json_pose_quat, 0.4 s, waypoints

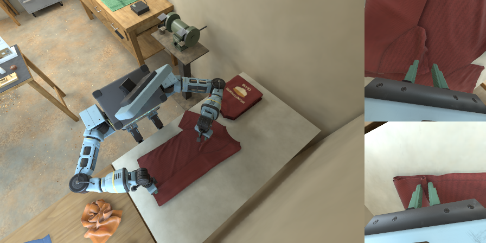R 531 -192 26, 28 1 -96, -96 -5 -28, 16. L 446 261 78, 0 0 -100, -96 -30 0, 34. Base. Camera 812 -76 1215, -42 23 -88, 58 81 -7
{"right": {"position": [0.531, -0.192, 0.026], "rotation": [0.099, -0.718, 0.682, -0.099], "gripper": 0.016}, "left": {"position": [0.446, 0.261, 0.078], "rotation": [0.001, 0.805, -0.593, 0.002], "gripper": 0.034}, "base": [0.000, 0.000, 0.000]}

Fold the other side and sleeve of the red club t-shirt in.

{"right": {"position": [0.523, -0.193, 0.051], "rotation": [0.087, -0.719, 0.684, -0.090]}, "left": {"position": [0.446, 0.262, 0.078]}}
